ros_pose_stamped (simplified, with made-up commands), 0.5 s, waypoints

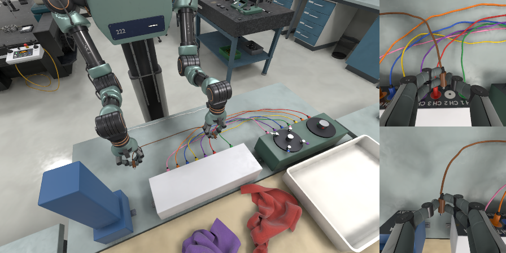R 526 -194 954, 0 0 -100, -8 100 0, 6, tips 0 -14 145, 12 9 146, -12 9 146. L 528 173 956, 0 0 -100, 9 100 0, 6, tips 0 13 145, 12 -10 146, -12 -10 146. Base. Camera 936 -93 1571, -61 23 -76, 38 92 -3
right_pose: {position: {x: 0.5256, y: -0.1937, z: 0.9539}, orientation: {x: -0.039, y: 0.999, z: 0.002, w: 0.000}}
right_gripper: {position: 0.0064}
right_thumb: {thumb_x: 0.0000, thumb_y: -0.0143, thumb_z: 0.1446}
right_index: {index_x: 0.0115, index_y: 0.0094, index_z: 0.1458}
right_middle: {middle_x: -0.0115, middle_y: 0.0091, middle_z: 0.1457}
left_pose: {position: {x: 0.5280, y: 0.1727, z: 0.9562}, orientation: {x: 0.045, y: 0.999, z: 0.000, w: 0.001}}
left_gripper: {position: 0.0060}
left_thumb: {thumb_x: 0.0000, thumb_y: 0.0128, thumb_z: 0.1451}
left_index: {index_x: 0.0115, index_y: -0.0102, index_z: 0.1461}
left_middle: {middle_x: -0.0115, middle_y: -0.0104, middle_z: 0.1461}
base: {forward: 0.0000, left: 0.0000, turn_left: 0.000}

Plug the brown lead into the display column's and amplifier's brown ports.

right_pose: {position: {x: 0.5257, y: -0.1929, z: 0.9542}, orientation: {x: -0.039, y: 0.999, z: 0.001, w: 0.000}}
right_gripper: {position: 0.0000}
right_thumb: {thumb_x: 0.0000, thumb_y: 0.0039, thumb_z: 0.1356}
right_index: {index_x: 0.0115, index_y: -0.0057, index_z: 0.1388}
right_middle: {middle_x: -0.0115, middle_y: -0.0051, middle_z: 0.1388}
left_pose: {position: {x: 0.5282, y: 0.1734, z: 0.9562}, orientation: {x: 0.045, y: 0.999, z: -0.002, w: 0.001}}
left_gripper: {position: 0.0000}
left_thumb: {thumb_x: 0.0000, thumb_y: -0.0065, thumb_z: 0.1359}
left_index: {index_x: 0.0115, index_y: 0.0048, index_z: 0.1391}
left_middle: {middle_x: -0.0115, middle_y: 0.0047, middle_z: 0.1390}
base: {forward: -0.0054, left: -0.1010, turn_left: 0.000}
